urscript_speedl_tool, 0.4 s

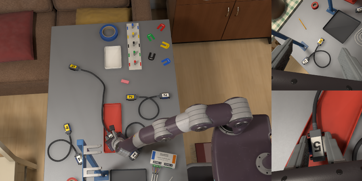R -170 1746 511, -35 79 50, 81 -2 59, 34. L 48 1374 33, -60 73 31, 75 40 53, 94. Base. Camera 1781, -2 91 41, 100 2 0

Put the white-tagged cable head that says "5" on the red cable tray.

speedl(in_tool([-0.015, 0.008, 0.010, 0.00, 0.00, 0.00]), a=5) # right
rq_move(255) # right
speedl(in_tool([0.000, 0.000, 0.000, 0.00, 0.00, 0.00]), a=5) # left
rq_move(0) # left
set_base([0.000, 0.000, 0.000])
